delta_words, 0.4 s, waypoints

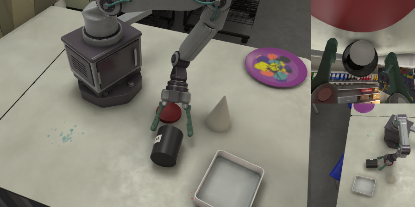R 48 750 570, -13 68 -72, 97 -7 -24, 100. Camera 782, 0 74 67, 100 0 0

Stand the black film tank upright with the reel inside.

R left 15 up 14 near 55 tipaway 1 cw 1
